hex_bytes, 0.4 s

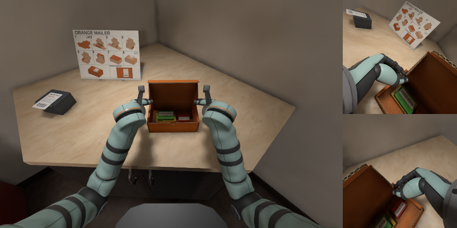R 111 381 412, -57 45 68, 82 33 47, 0, tips 14 32 104, 19 47 107, 4 38 103. L -96 381 413, 57 44 69, 82 -32 -47, 3, tips 14 -28 105, 18 -43 104, 3 -44 105. Base. Head 0 45. Camera 533, 0 74 67, 100 0 0

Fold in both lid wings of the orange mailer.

8137FD80081280A82DFFF80080080080080080080080080081B8047FE7F17F67D6FFF8008008007FE7E97FB800800800800800800800800
